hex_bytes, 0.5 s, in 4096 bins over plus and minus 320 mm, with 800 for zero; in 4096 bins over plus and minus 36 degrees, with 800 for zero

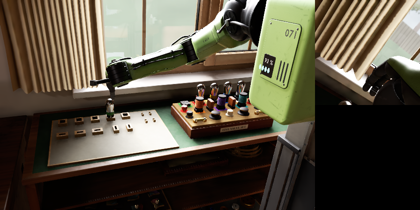R -168 403 980, -9 89 44, -21 -45 87, 47, tips 15 16 124, 23 78 126, 6 78 125, -10 41 66. Base. Camera 569, 1 43 91, 100 -3 0

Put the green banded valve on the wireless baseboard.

81C86F93C84984C7587F8800800800800800800800800800800800800802800800
